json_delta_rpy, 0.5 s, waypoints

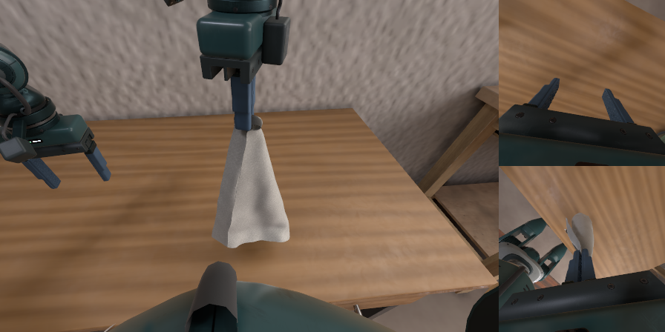R 359 -33 1136, 1 0 -100, 92 -38 1, 3. L 431 283 983, 0 0 -100, -9 100 0, 81. Base. Head -7 45. Camera 110 -10 1295, 70 -8 -70, -12 -99 0

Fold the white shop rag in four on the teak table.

{"right": {"position": {"x": 48.7, "y": -55.3, "z": -75.5}, "rotation": {"roll": 0.4, "pitch": 0.2, "yaw": 0.1}, "grip": 0.05}, "left": {"position": {"x": 0.1, "y": 0.0, "z": 0.4}}, "base": {"forward": 0.0, "left": 0.1, "turn_left": 0.0}}
